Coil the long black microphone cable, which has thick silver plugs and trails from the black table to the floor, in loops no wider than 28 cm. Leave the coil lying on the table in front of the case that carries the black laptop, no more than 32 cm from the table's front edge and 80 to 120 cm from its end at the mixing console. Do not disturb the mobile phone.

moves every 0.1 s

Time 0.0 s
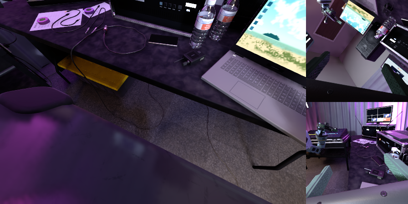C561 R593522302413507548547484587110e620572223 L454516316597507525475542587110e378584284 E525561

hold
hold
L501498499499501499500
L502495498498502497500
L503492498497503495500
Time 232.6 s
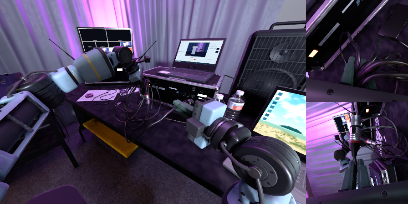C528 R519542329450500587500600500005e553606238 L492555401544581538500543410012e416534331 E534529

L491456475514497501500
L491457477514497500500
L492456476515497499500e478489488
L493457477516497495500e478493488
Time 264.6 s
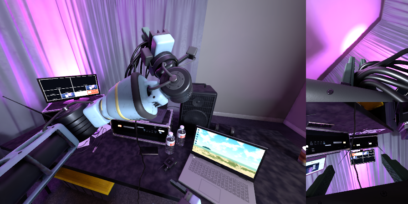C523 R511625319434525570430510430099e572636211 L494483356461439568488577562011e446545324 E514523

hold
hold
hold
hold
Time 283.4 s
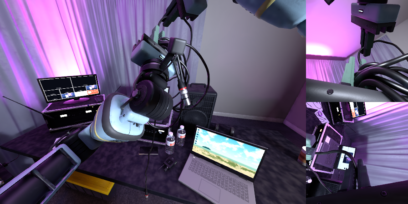C523 R513474364456542579477409535005e569506277 L506483347508431572576551540011e442567324 E514523

hold
hold
R500500489
R500500480 L500500500500500500540
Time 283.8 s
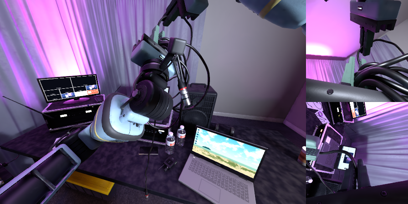C523 R513474361456542579477409535005e571506277 L506484347509431572576551540011e442567323 E514523

R501499482 L500500499500500500540
R500500487 L500500499500500500540
R498500481 L499500501500500500531
R496500472
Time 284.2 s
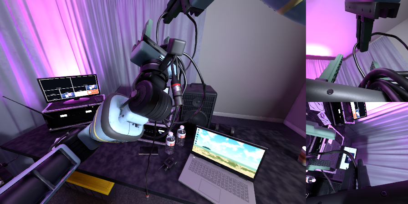C523 R512474352456542579477409535005e577507276 L506484347509431572576551540062e441567323 E514523

R497500467e515502498 L500499500
R498502468500500500500
R501510477501503498500
R505519486502507496500
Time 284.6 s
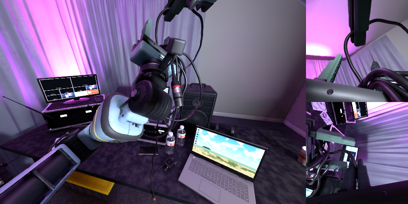C523 R512477341460542582476409535005e584508275 L506484346509431571576551540062e441567324 E514523

R507527493503509495500
R509528497503510495500
R506517499502506496500
R502505499
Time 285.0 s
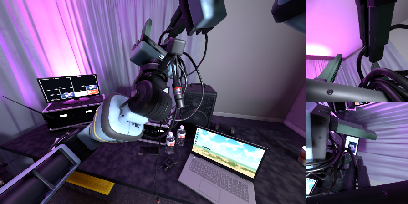C523 R515486339471540587474409534005e589510274 L506484346509431572576551540062e441567323 E514523

hold
L500499500500499500460
R500500500 L500499500500499500460
L500499500500500499460
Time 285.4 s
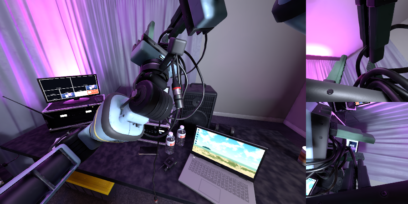C523 R515486339471541587474410534005e590510274 L506484346509431572576551541036e441567323 E514523

L500500500500500499460
L500499500500500500471
hold
hold
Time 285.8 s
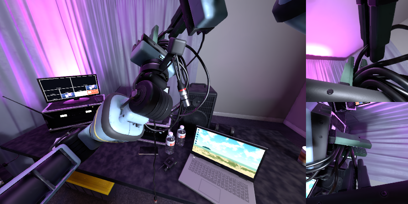C523 R515486339471541587474410534005e590510274 L506484346509431572576551540014e441567323 E514523

hold
hold
L500499500
hold
